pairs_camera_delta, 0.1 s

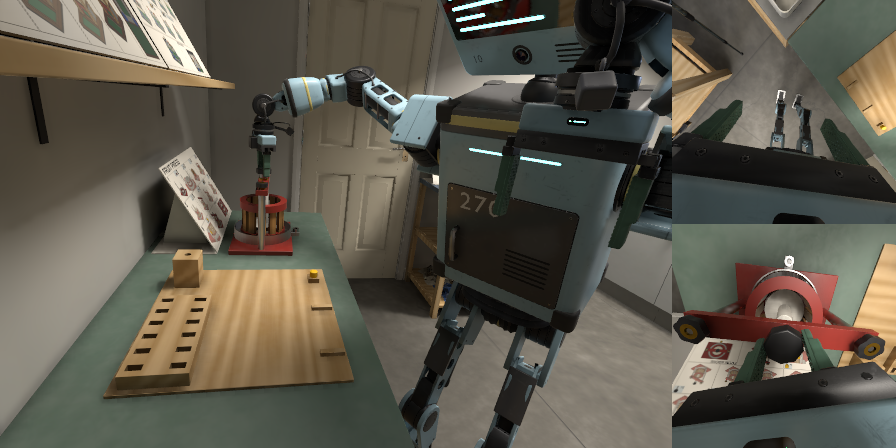R -239 -173 1169, -7 94 34, 47 33 -82, 49. L 249 -6 404, -8 94 34, -69 -30 66, 110. Base. Camera 494, 8 -94 -34

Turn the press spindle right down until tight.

R: position x=-1 y=+1 z=+0 rotation rx=+0.0 ry=+0.4 rz=+0.2 grip=-10 | L: position x=-1 y=+0 z=+0 | base forward=+0 left=+0 turn_left=+0.0
